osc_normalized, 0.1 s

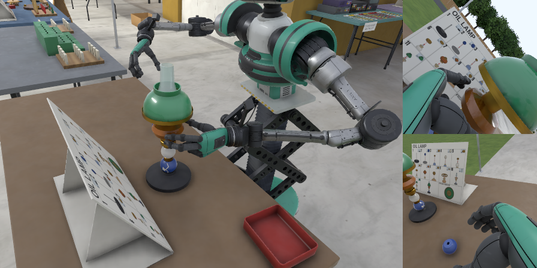R 475 -169 204, -28 64 -72, 92 40 0, 72, tips 15 3 124, 21 90 125, 4 90 125, -12 91 122, -27 92 108. L 493 253 184, 70 -71 0, -71 -70 -1, 96, tips 15 12 123, 24 -105 125, 6 -106 126, -10 -40 66, -21 -38 59. Base. Camera 711 898 618, -34 -76 -55, -92 38 5

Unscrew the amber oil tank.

[0.000, 0.000, 0.000, 0.000, 0.000, 0.000, -0.51, 0.000, 0.000, 0.000, 0.000, 0.000, 0.000, 0.000, 0.000, 0.000, 0.000, 0.000, 0.000, 0.000, 0.000, 0.000, 0.008, 0.011, -0.003, 0.008, 0.006, -0.119, -1.00, 0.000, 0.000, 0.000, 0.000, 0.000, 0.000, 0.000, 0.000, 0.000, 0.000, 0.000, 0.000, 0.000, 0.000, 0.000, 0.000, 0.000, 0.000]
